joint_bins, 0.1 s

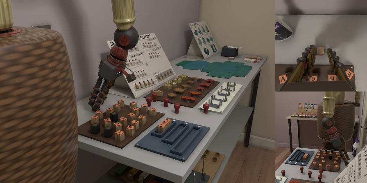R joints -4 48 32 90 69 29 -158, 533 156 36, -4 44 -90, 100 9 0, 35. Torso joints 422. Camera -181 -488 395, 79 52 -32, 55 -84 1

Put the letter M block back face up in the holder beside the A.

135 133 129 123 130 143 120 67 128
